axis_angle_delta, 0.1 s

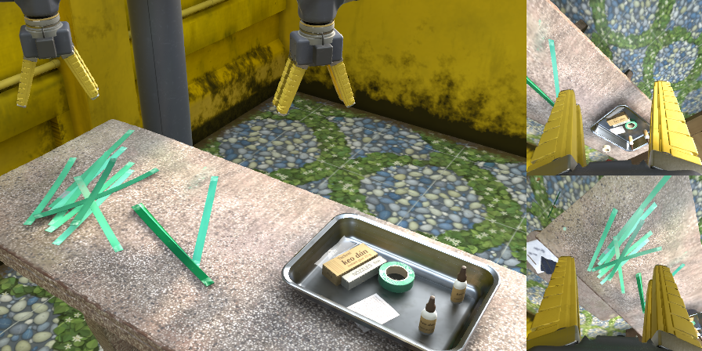R 523 -255 204, 0 0 -100, 0 100 0, 110. L 693 237 200, 0 0 -100, 0 100 0, 110. Camera 1725 -138 749, -81 21 -54, 26 97 -1

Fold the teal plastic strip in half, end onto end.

right gripper: 7.0
left gripper: 7.0
